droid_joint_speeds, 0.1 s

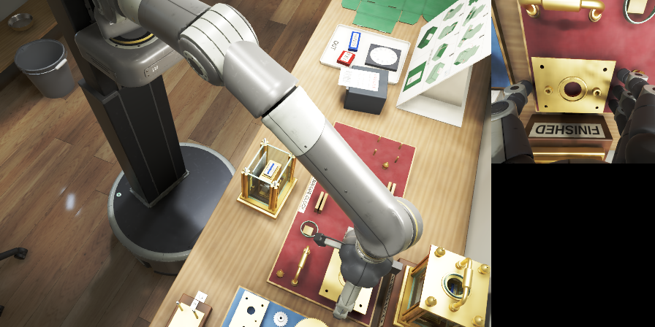R joints 12 72 16 50 -36 70 -125, 789 -60 36, -1 2 -100, -29 96 2, 138, tips 0 -82 176, 30 79 178, 0 79 178, -30 79 178. Torso joints 873. Base. Camera 799 -410 885, -38 41 -83, 75 66 -1

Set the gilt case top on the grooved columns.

[0.00, 0.01, 0.00, -0.01, 0.00, 0.01, 0.00, 0.13, 0.000, 0.039, -0.001, 0.000, -0.044, 0.001, 0.000, -0.044, 0.000, 0.000, -0.034, 0.001, 0.000, 0.000, 0.000, 0.00]
